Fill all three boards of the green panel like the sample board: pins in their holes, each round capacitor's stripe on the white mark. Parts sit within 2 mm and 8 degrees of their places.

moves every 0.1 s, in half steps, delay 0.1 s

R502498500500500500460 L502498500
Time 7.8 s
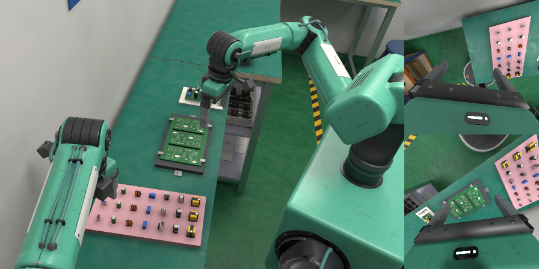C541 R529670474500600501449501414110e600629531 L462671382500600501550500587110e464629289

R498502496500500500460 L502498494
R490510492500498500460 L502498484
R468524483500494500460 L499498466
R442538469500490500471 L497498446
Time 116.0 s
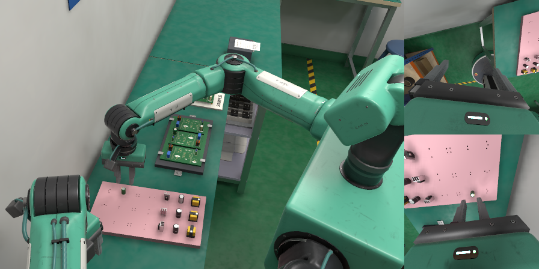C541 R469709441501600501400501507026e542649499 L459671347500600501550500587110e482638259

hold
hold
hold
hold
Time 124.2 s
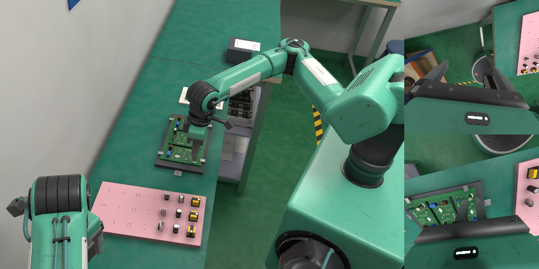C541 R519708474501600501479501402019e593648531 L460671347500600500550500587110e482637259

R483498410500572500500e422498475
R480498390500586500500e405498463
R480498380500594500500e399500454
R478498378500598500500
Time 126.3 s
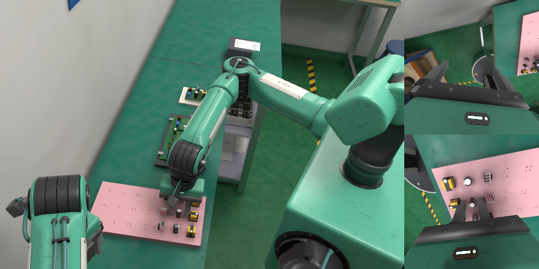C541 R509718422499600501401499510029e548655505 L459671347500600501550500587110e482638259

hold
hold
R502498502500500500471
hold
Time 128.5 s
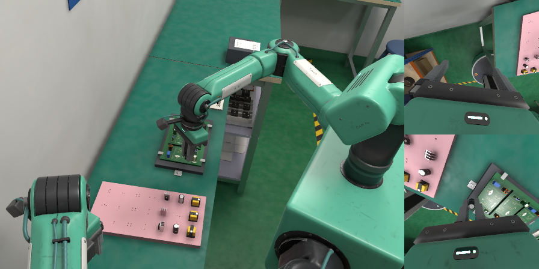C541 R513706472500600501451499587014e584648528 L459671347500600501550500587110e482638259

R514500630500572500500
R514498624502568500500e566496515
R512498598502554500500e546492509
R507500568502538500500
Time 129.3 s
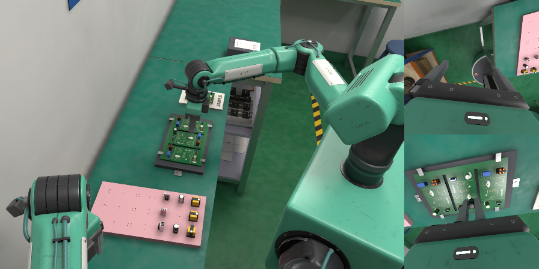C541 R517711506500600501513499599014e605649534 L459671347500600500550500587110e482638259

R502514498
hold
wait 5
R500498498
hold
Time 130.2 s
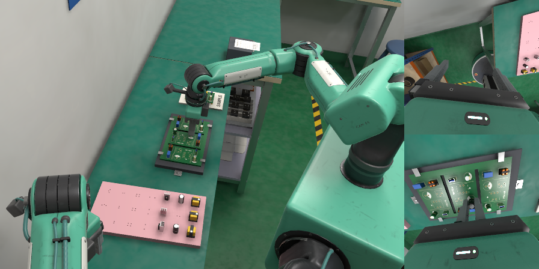C541 R517713505500600502513498599014e605651534 L459671347500600500550500587110e482638259

hold
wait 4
R504502500
R506508500
R504508500
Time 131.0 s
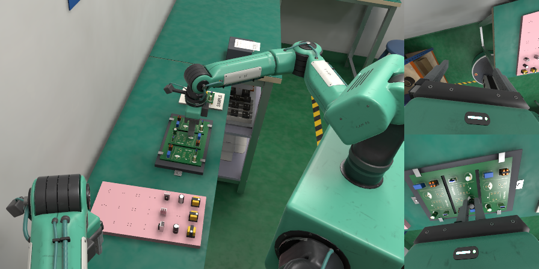C541 R517714505500600502513498599014e605651534 L459671347500600500550500587110e482638259

R502506500
R502504500
R502504500
R502506500
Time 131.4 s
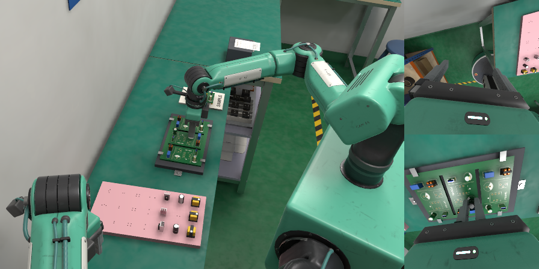C541 R517715505500600501513499599014e605651534 L459671347500600500550500587110e482638259

R502508500
hold
hold
R502500500500500500510
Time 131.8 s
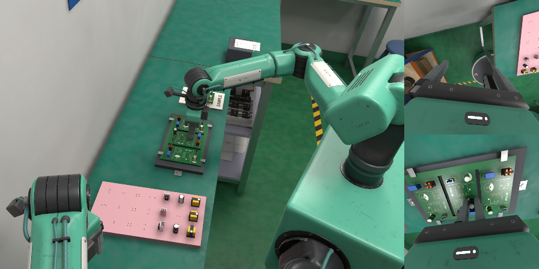C541 R517717505500600501513499599014e605652534 L459671347500600500550500587110e482638259

R502500500500500500508
hold
hold
R502496500
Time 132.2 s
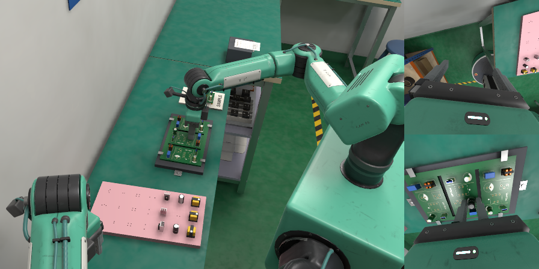C541 R517717505500600501513499599022e605652534 L459671347500600500550500587110e482638259

R502482500
R502468498
R502458496
R500458488500494500500
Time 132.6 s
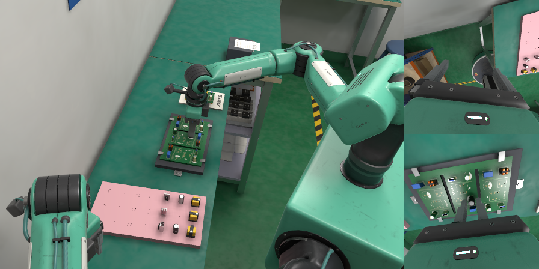C541 R517713505500600502513498599022e605651534 L459671347500600500550500587110e482638259

R497470460500480500500
R495488426498466500507
R490498396498452500500e442494489
R488500376500442500500
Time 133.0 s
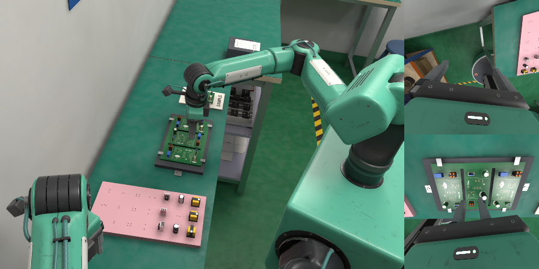C541 R516708494500600501495499600029e602649533 L460671347500600500550500587110e482638259

R488498364500438500500
R490498362500436500500
R490498366498436500500
R490498364498436500500
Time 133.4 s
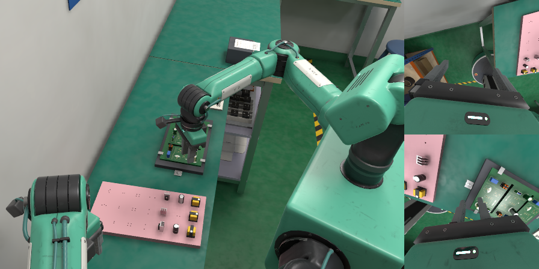C541 R513708465500600502450499586029e584649529 L459671347500600500550500587110e482638259

R490498366498436500500e395496446
R488498366500436500500
R488496366500436500500
R490498368498438500500
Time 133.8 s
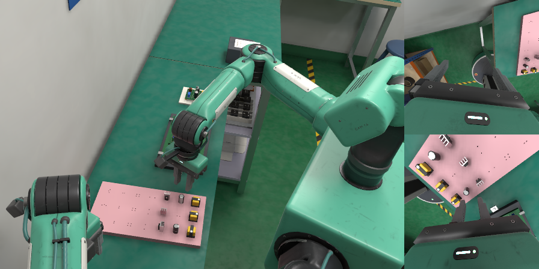C541 R510708436500600502415499553029e561648517 L459671347500600500550500587110e482638259

R490502376498442502500
R492504394498450502500
R495510430498466500500
R499516464500482500500
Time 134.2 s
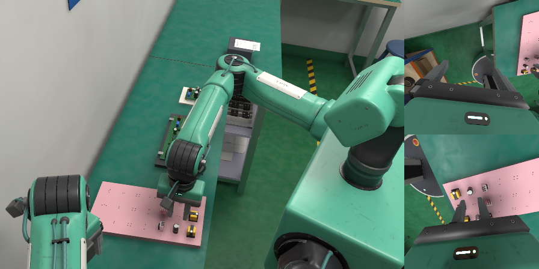C541 R507709411500600501401499515029e542650499 L459671347500600501550500587110e482638259

R502512488
hold
hold
hold
hold
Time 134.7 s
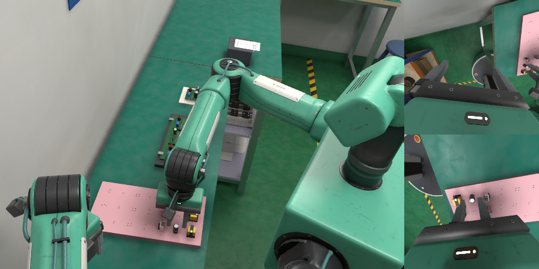C541 R507711409500600502401499511029e539651495 L459671347500600501550500587110e482638259

hold
hold
R502500502
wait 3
R504508502
R504518502498498500500
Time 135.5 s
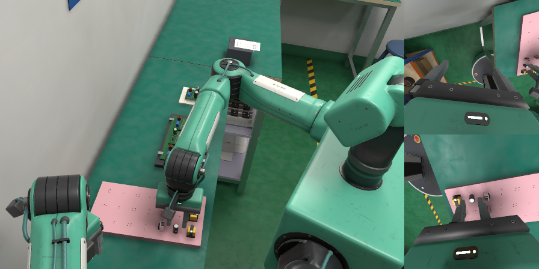C541 R507711409500600501401499511029e539651495 L459671347500600501550500587110e482638259

R504526500
R502528500
R502522500
R502514500
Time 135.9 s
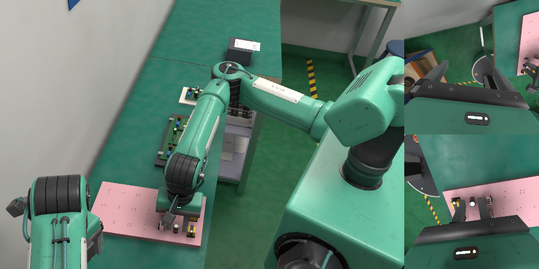C541 R507717409500600501401500510029e539654495 L459671347500600501550500587110e482638259

hold
hold
R502498502500500502471
hold
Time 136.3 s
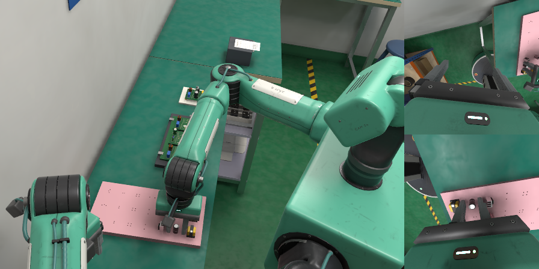C541 R507719409500600501400500510029e539656495 L459671347500600501550500587110e482638259

hold
hold
hold
hold
R502484500
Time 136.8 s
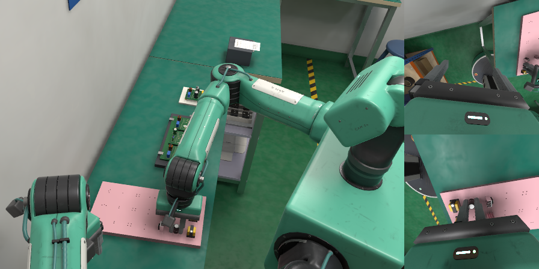C541 R507719409499600501401499510014e539656496 L459671347500600501550500587110e482638259

R502468500
R502448500
R502438506500496500500
R502454526500484500500
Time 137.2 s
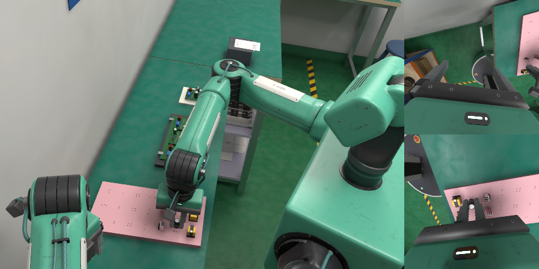C541 R507712409499600501400499510014e539652496 L459671347500600501550500587110e482638259

R501480552500468500500
R501496588500446500500
R500500616500426500500
R500500632500416500500e587492579
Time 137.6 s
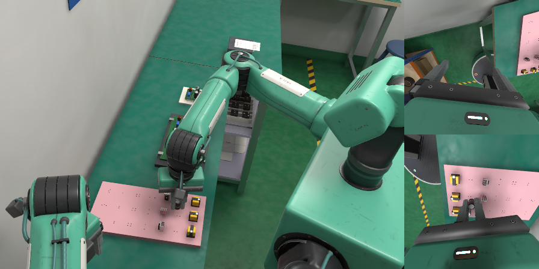C541 R507706423499600500402499479014e546649504 L459671347500600501550500587110e482638259

R500500636500412500500
R498498638500412500500
R498500636502412500500
R498498634502412500500
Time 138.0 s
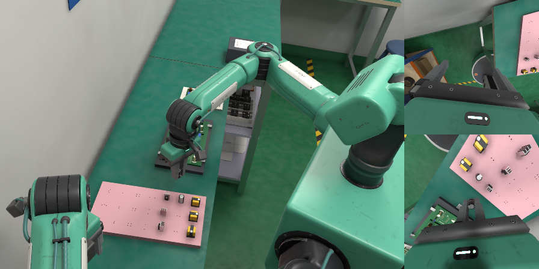C541 R506707452500600499434500425014e566648520 L459671347500600501550500587110e482638259

R500500626502418500500
R500500600502434500500
R501502570502454500500
R501512536502474500500
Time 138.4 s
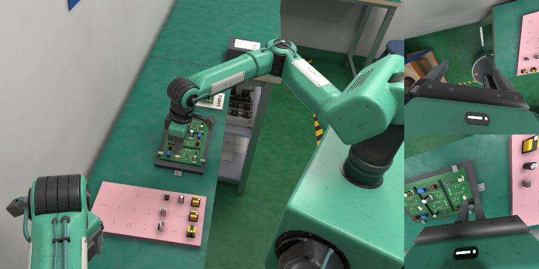C541 R506707476501600500482500402014e582648528 L460671347500600501550500587110e482638259

R502526512e504506502
R502530500
R502524498
R502514498
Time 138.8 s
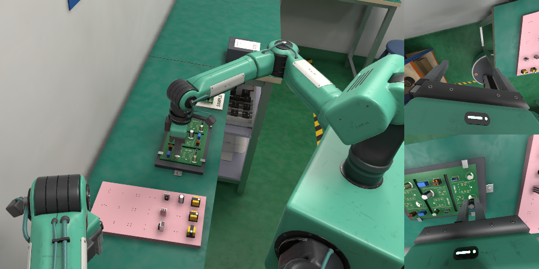C541 R506712479501600501489501401014e584649528 L459671347500600501550500587110e482638259

R502504500
hold
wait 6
R500504498500502500500
R500508498500504500500
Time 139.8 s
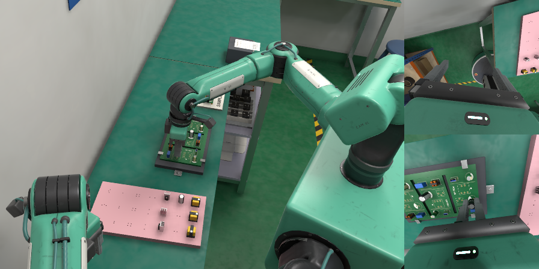C541 R506713479501600501489501401014e584650528 L459671347500600501550500587110e482638259

R500510498
R502506500
R502504500
R502502500
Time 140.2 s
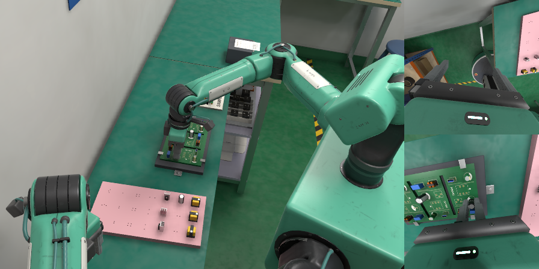C541 R505715479501600501487501401014e583651528 L459671347500600501550500587110e482638259

R502506500
R502506500
R502504500
hold
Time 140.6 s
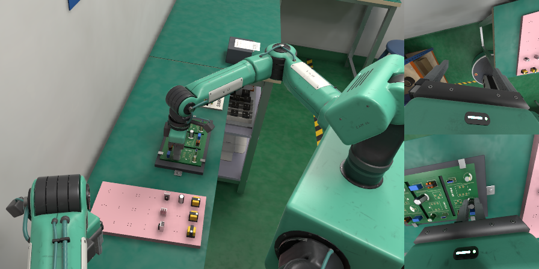C541 R505717479501600501487501401014e583652528 L459671347500600501550500587110e482638259

hold
R502500500500500500510
R502500500500500500508
hold
hold
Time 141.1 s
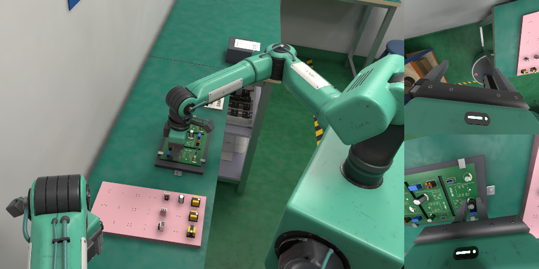C541 R505717479501600501487501401022e583652528 L459671347500600501550500587110e482638259

R502492500
R502482500
R504468498
R504454496
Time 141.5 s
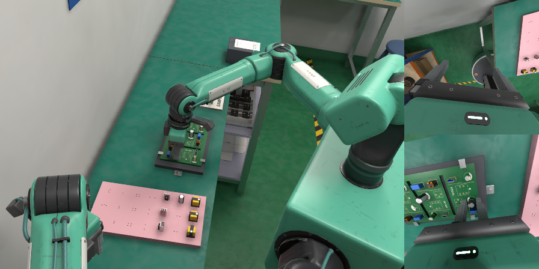C541 R505715479501600501487501401022e583651528 L459671347500600500550500587110e482638259

R504456482
R505474458
R509492428500500502507
R512498402500498502500
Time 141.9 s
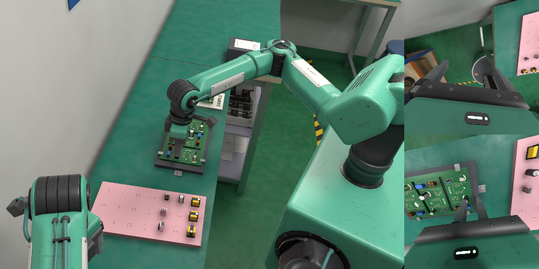C541 R506708472501600501487501401022e581648528 L460671347500600500550500587110e482638259

R514498388e436498469
R514498382498498500500e427498461
R514500390e431498461
R515504406e439506461
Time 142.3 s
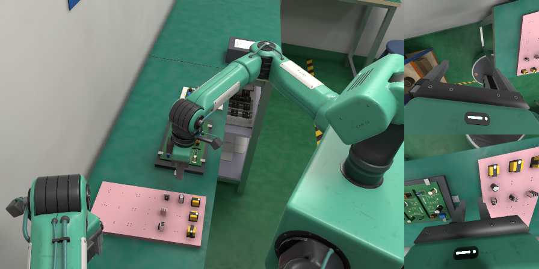C541 R509708448500600501489501401029e569648521 L459671347500600500550500587110e482637259

R511508432500498500500
R507514460
R504512484
hold
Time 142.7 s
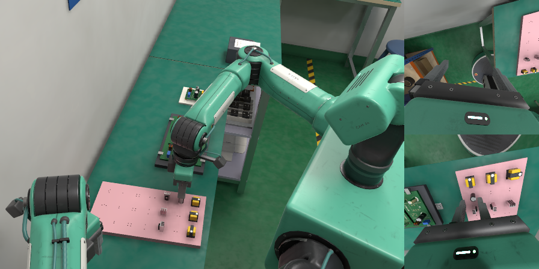C541 R510710436500600501489501401029e558649514 L459671347500600501550500587110e482638259

R502500500
hold
hold
R502508500
R504518500500502500500
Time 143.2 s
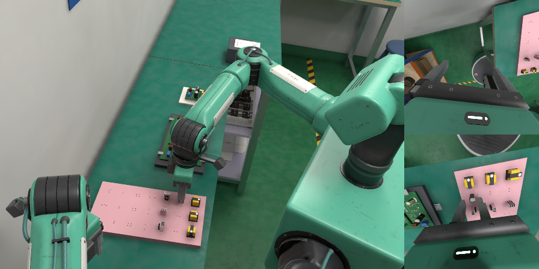C541 R510711435500600501489501401029e558650514 L459671347500600501550500587110e482638259

R504526502
R502530502
R502524500
R502514500
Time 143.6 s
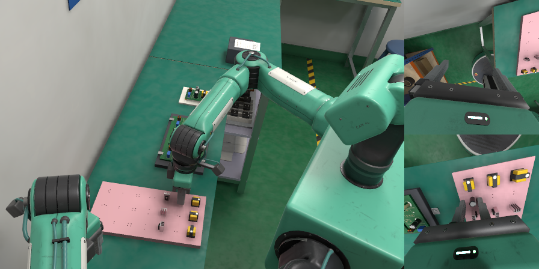C541 R510717435500600501489501401029e558653514 L459671347500600501550500587110e482638259

hold
hold
R504498500500500500471
hold
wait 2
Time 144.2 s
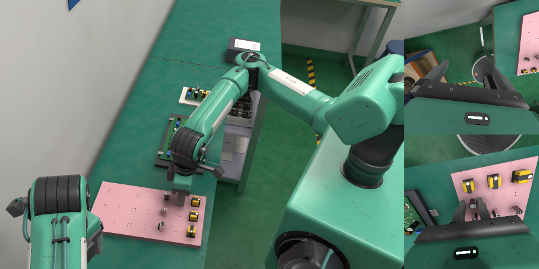C541 R510718435500600501489501401029e558654514 L459671347500600501550500587110e482638259

hold
hold
hold
hold
R502486502
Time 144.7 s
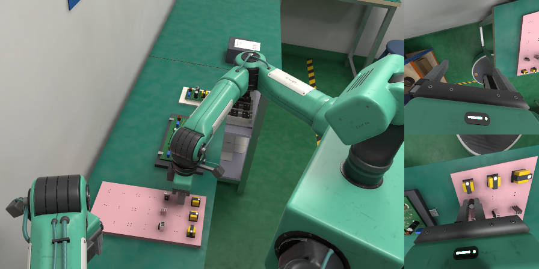C541 R510718435500600501489501401014e558654514 L459671347500600501550500587110e482638259

R502468502
R502448502500502500500
R502440506500506500500
R502456524500526500500
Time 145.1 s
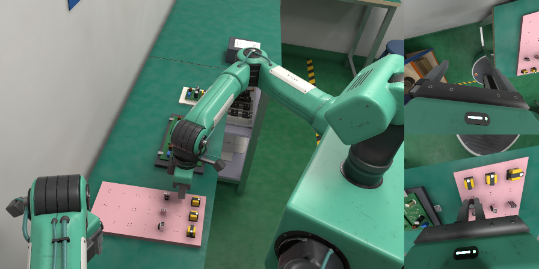C541 R510710436500600501488501401014e558651514 L459671347500600501550500587110e482638259

R503480544500550500500
R503496568498574500500
R503500586498592500500e563498539
R503500594500602500500
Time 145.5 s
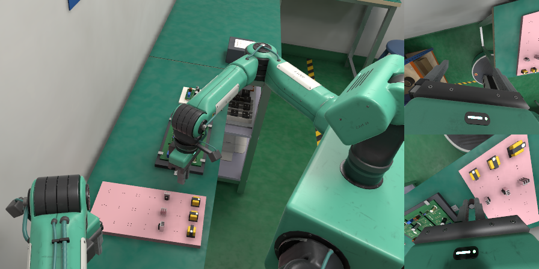C541 R510706447500600500447500415014e565648519 L459671347500600501550500587110e482638259

R503498592502604500500
R503500592500604500500
R503500594500604500500
R504500596500606500500e558496523
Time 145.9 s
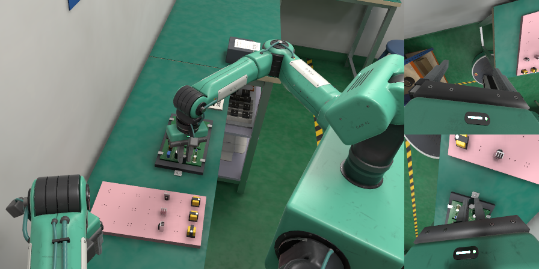C541 R510707467500600499403500476014e579648527 L459671347500600501550500587110e482638259

R501498594500604500500
R501498594500606500500
R503500594502606500500
R503500594502606500500
